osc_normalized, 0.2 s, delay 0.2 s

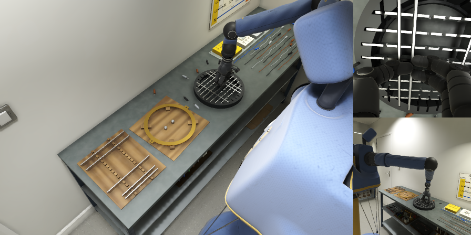R 610 -548 34, -1 0 -100, 4 100 0, 0, tips 0 -10 158, 15 9 161, -15 9 161. Camera 45 555 1233, 40 -47 -79, -76 -65 0

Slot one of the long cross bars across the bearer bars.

[-0.001, -0.004, -0.004, 0.000, 0.000, 0.000, 0.94, 0.000, 0.000, 0.000, 0.000, 0.014, -0.001, 0.000, 0.006, 0.000]
